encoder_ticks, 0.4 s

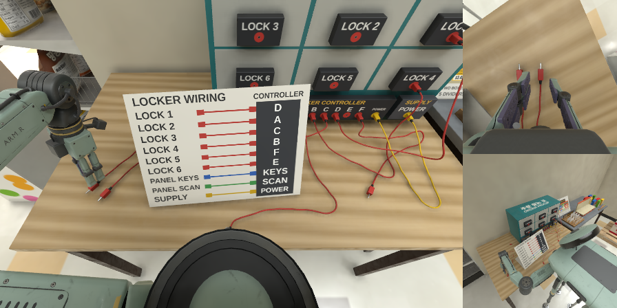R joints -95 101 94 101 -95 -96 -154, 539 391 57, -20 12 -97, 51 86 0, 36. Torso joints 600. Base. Head 0 53. Camera 230 0 561, 60 0 -80, 0 -100 0
963,3201,3116,3193,971,951,296,36,600,0,0,2048,2047,2654

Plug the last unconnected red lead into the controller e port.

966,3184,3130,3193,990,962,293,21,600,0,0,2048,2047,2654
